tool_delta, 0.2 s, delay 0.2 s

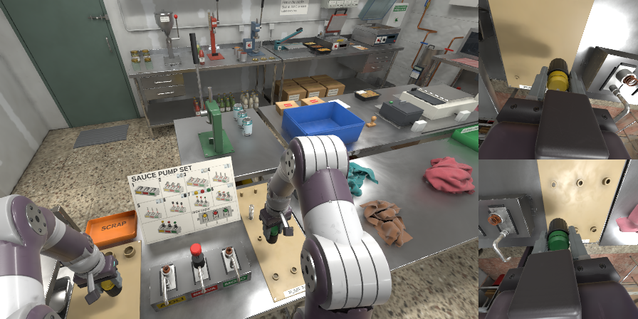R 118 703 435, 0 100 -2, 90 1 43, 41. L -403 747 278, 1 100 0, 95 -1 31, 41. Base. Camera 1698, 0 65 76, 100 0 0

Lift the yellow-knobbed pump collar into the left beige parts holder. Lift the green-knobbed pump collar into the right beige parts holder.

R499508590499501517495 L501500567501500501494 B500500500
